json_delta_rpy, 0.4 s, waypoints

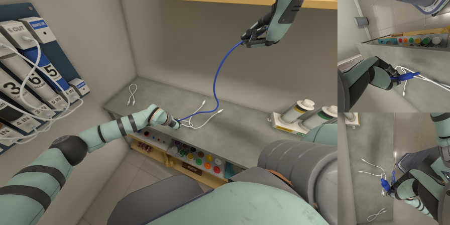R 326 -332 1395, 83 -2 -56, -56 5 -83, 0, tips 13 34 105, 14 45 106, 6 38 52. L 419 -197 982, 68 -46 -58, 73 52 44, 0, tips 12 -33 104, 20 -44 106, 3 -41 103. Base. Head -20 48. Camera 80 -29 1491, 61 -23 -76, -34 -94 1

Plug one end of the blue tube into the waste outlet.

{"right": {"position": {"x": 0.0, "y": -0.1, "z": 0.1}, "rotation": {"roll": 0.1, "pitch": -0.1, "yaw": 0.0}, "thumb": {"thumb_x": 1.3, "thumb_y": 15.4, "thumb_z": -6.0}, "index": {"index_x": 3.2, "index_y": -17.2, "index_z": -7.0}, "middle": {"middle_x": -0.1, "middle_y": 0.0, "middle_z": 0.3}}, "left": {"thumb": {"thumb_x": 2.8, "thumb_y": -14.1, "thumb_z": -5.6}, "index": {"index_x": -3.2, "index_y": 12.3, "index_z": -5.0}, "middle": {"middle_x": 1.0, "middle_y": 1.5, "middle_z": 0.0}}, "base": {"forward": 0.1, "left": 0.1, "turn_left": 0.0}}
